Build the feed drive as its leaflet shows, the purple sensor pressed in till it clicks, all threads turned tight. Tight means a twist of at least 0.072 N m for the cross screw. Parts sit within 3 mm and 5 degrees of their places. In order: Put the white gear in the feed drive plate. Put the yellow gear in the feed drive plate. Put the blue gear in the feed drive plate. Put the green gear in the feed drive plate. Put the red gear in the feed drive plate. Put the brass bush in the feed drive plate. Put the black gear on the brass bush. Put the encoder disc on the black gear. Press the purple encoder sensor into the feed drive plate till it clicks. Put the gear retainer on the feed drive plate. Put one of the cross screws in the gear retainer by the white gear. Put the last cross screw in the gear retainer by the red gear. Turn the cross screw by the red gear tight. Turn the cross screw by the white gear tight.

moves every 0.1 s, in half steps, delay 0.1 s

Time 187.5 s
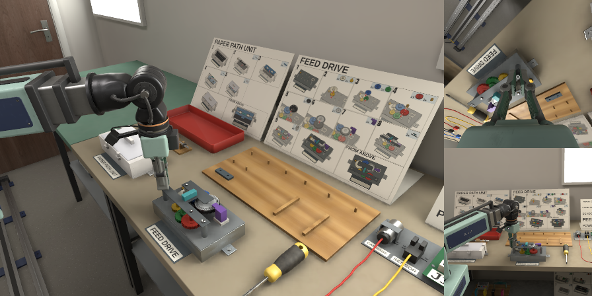C530 R457603394500600500504500600008e432548392

R503500499500638500500
R503500499500640500500
R503500499500640500500
R503500499500640500500
R503500499500640500500
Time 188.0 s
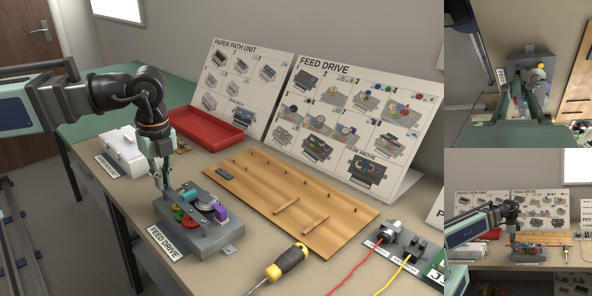C530 R457603394500600500587500550008e432548392

R503500499500640500500
R503500499500640500500
R503500499500640500500
R501500498500640500500
R501500498500638500500
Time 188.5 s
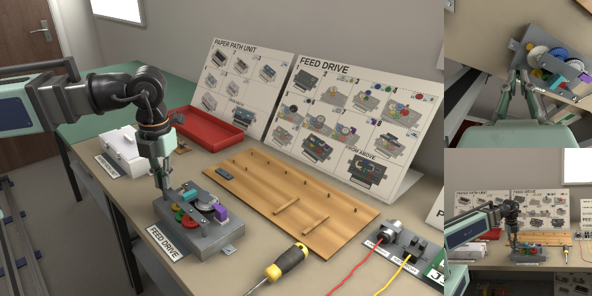C530 R457603394500600500588500453008e432548392

R501500498500632500500
R500500500500594500500
R500500500500552500500
hold
hold
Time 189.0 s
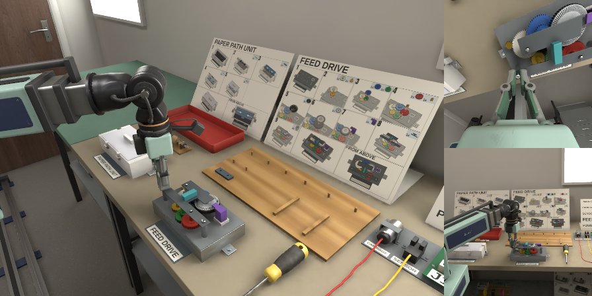C530 R457603394500600500536500407008e432548393

hold
hold
R500500500500456500510
R500500500500410500508
R500500500500374500500
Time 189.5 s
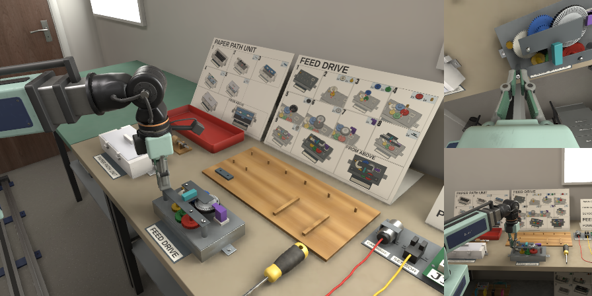C530 R457603394500600500546500411009e432548392

R501500498500362500500
R502500501500360500500
R502500501500360500500
R500500500500360500500
R500500500500360500500
